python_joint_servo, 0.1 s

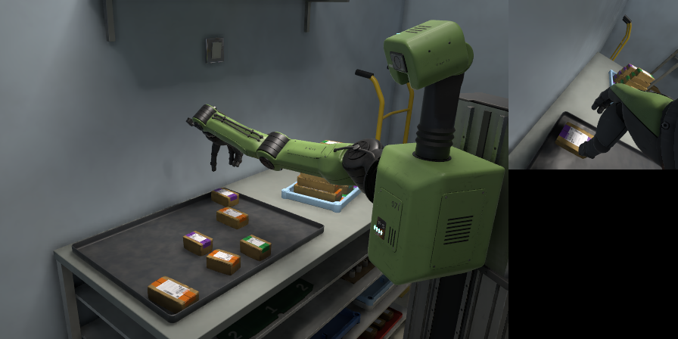R joints 50 70 36 -103 91, 261 -801 910, 5 -8 -100, -87 -48 0, 70, tips 15 4 124, 21 90 125, 4 89 125, -12 90 122. Torso joints 559. Base. Camera 614 663 1438, -29 -90 -34, -95 30 2
arm.servo_j([0.879, 1.217, 0.620, -1.801, 1.581])
arm.gripper.move(0.070)
arm.move_thumb(0.015, 0.004, 0.124)
arm.move_index(0.021, 0.090, 0.125)
arm.move_middle(0.004, 0.089, 0.125)
arm.move_ring(-0.012, 0.090, 0.122)
torso.move(0.559)
base.move(0.000, 0.000, 0.000)

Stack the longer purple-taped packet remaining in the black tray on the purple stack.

arm.servo_j([0.857, 1.180, 0.516, -1.703, 1.621])
arm.gripper.move(0.071)
arm.move_middle(0.004, 0.090, 0.125)
arm.move_ring(-0.012, 0.091, 0.122)
